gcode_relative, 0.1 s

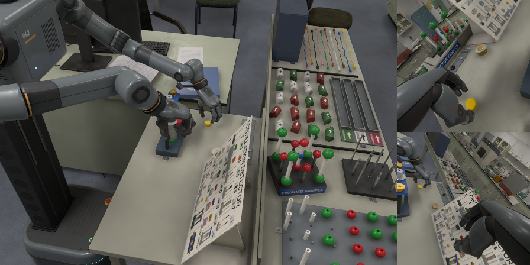R 622 -212 316, 1 0 -100, 79 62 0, 31, tips 17 23 124, 26 70 125, 6 70 124, -13 40 66. L 656 222 42, 0 0 -100, -87 49 0, 42, tips 17 -17 123, 26 -76 125, 6 -76 124, -13 -40 67. Base. Camera 815 -923 958, -13 74 -66, 98 18 2

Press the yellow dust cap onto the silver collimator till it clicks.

T1 G91 G1 X2.4 Y-8.5 Z1.6 A0.0 B0.0 C0.0 S30.4
T2 G91 G1 X0.0 Y0.0 Z0.0 A0.0 B0.0 C0.0 S41.6
